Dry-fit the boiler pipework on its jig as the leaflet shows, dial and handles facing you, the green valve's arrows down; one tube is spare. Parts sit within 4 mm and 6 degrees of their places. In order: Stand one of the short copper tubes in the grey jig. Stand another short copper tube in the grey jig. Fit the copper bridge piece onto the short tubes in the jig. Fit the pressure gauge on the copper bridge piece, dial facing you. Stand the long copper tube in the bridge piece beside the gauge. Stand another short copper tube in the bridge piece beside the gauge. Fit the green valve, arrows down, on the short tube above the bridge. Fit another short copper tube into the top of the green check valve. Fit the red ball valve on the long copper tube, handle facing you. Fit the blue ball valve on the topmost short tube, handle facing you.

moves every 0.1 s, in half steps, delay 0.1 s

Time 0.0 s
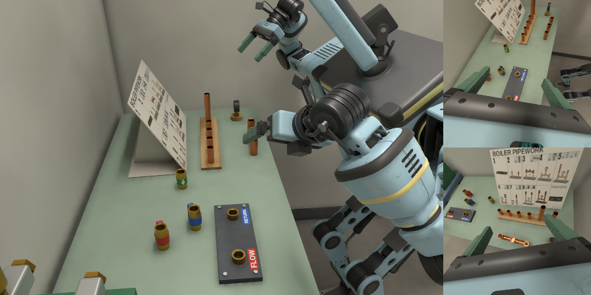C531 R523597562432565468457500590110e574619628 L526600416462565566592532521110e597619356

hold
B500501499
B499504497
B499509494
B498513492
B497517489
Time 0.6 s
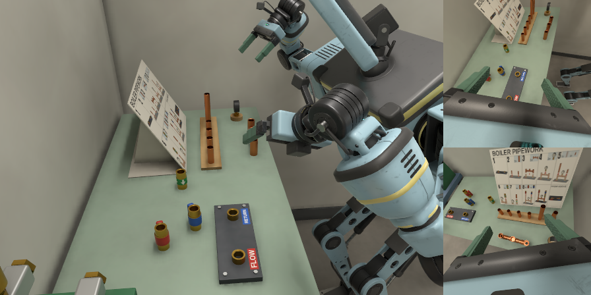C531 R525597561431565468458500591110e576619627 L526600416463565566593532520110e597619355

B497521486
B497524484
B496528482
B495530480
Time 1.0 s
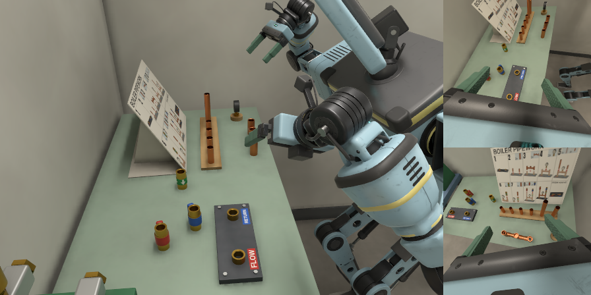C531 R532597558430565471462500592110e585619622 L527600412466565568593532516110e595619349

B495533478
B495535477
B495536476
B495537475
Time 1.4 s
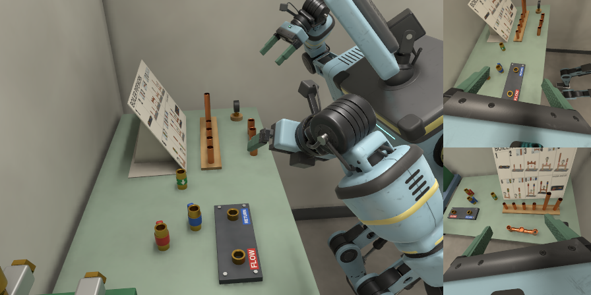C531 R542597552428565476468500595110e600619612 L528600407470565570594532510110e592619339

B495537475
B495538475
B495537476
B495536476
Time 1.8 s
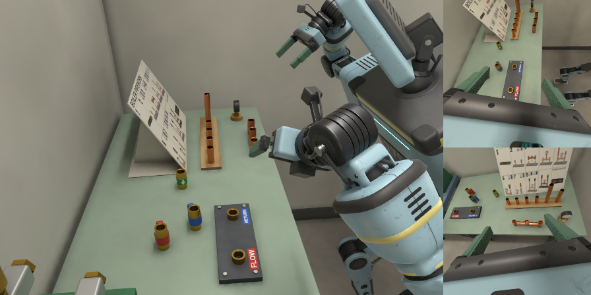C531 R554597543427565481475500597110e616619599 L529600400476565572595532503110e587619328

B495535477
B495532478
B496530480
B496528482
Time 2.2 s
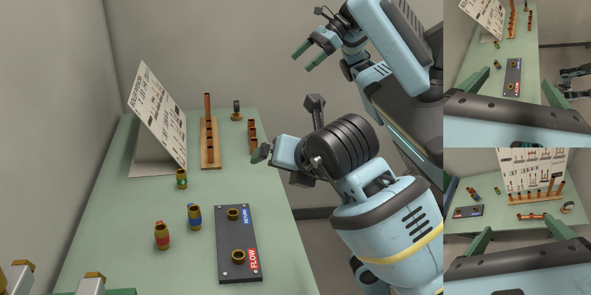C531 R565596535425565487482500598110e630619587 L529600394481565574595532496110e582619318

B496524484
B497520486
B498517489
B498513491
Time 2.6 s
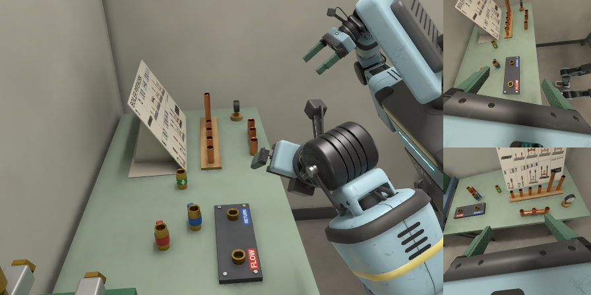C531 R572596529425565491487500599110e640619577 L529600389485565575594532491110e578619311

B498509494
B499505497
hold
hold
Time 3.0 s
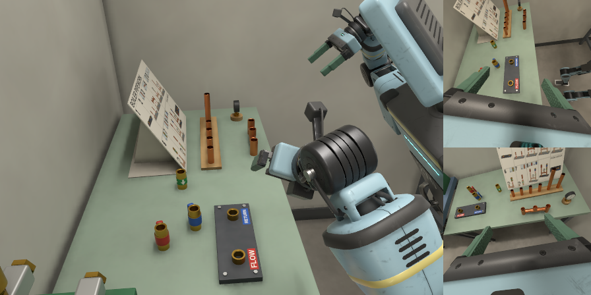C531 R574596526425565492489500599110e643619573 L529600387486565575594532489110e577619308

hold
hold
hold
hold
R498500501
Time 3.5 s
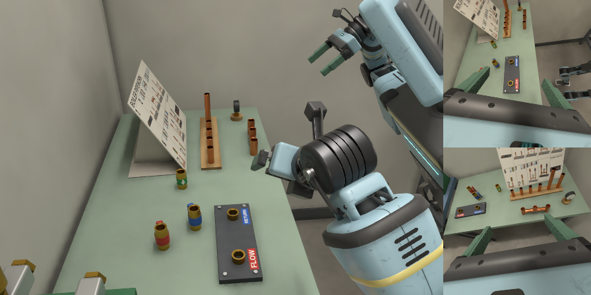C531 R574597526425565492489500599110e643619573 L529600388486565575594532489110e577619308

R495500503498502501500
R491502505
R490502508496502500500
R487502509494502501500e497512499
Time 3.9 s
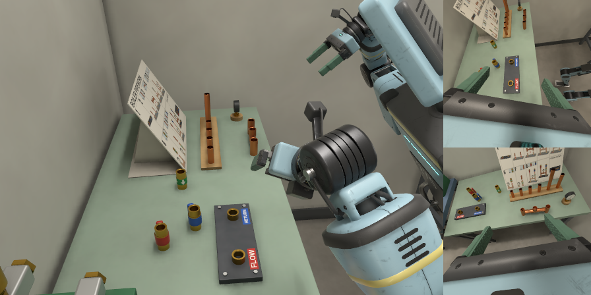C531 R573597527424565492490501600110e644619573 L529600388486565575594532489110e577619308

R483504511494504501500e493514499
R480504513492506502500e495512498
R475506513491506500500e493512499
R475508516491506500500e496518500
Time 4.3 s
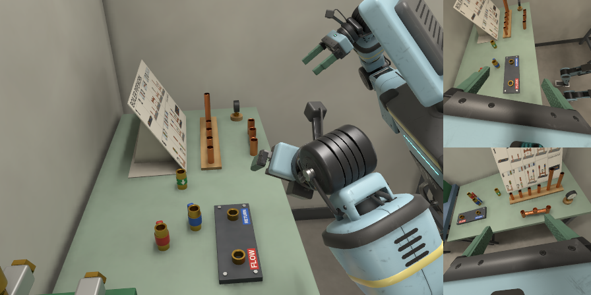C531 R569598530424564491493507600110e643621573 L529600388486565575594532489110e577619308

R471510518489506501500e492520498
R467514518489506501500e492522498
R464516518490506503500e491520496
R460518519489508501500e489522497
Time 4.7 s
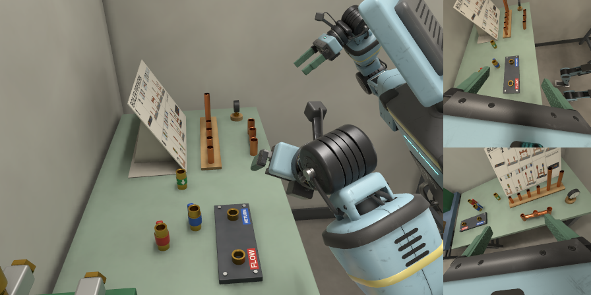C531 R562600533423563489498514599110e641625572 L529600388486565575594532489110e577619308

R458520519489508501500e484522495
R457522517489506501500e484524495
R454526516491506500500e481524494
R451530515491506500500e477524492
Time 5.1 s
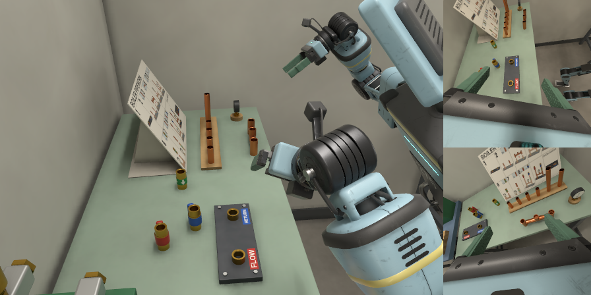C531 R553605537422561488503523597110e638630571 L529600388486565575594532489110e577619308

R448532510491506500500e478524494
R448536508493506499500e476524493
R446538505493506499500e472524490
R444540499e468526488
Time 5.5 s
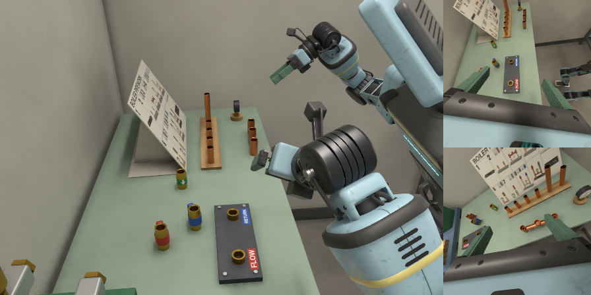C531 R541613540422561488507528596110e633635570 L529600388486565575594532489110e577619308

R443542495496504500500e468522488
R442542491e465518487
R443542488499502498500e464516488
R445542482e463514486
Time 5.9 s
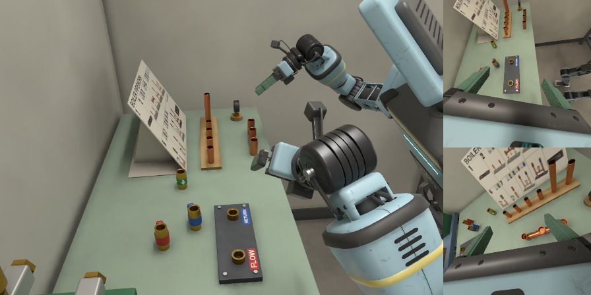C531 R528622538422561488509531595110e626639567 L529600388486565575594532489110e577619308

R445540478503500501500e463512486
R445540475504498500500
R448540472506498499500
R451536470507498501500e465506485
